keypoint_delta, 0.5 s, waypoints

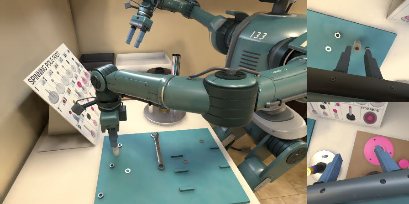R -96 211 876, -42 86 -28, -56 0 83, 71. L -122 403 443, 0 100 0, -14 0 99, 29. Base. Camera 477, 0 52 86, 100 0 0

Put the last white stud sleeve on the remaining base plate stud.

R500500500 L501530499500500499500500499
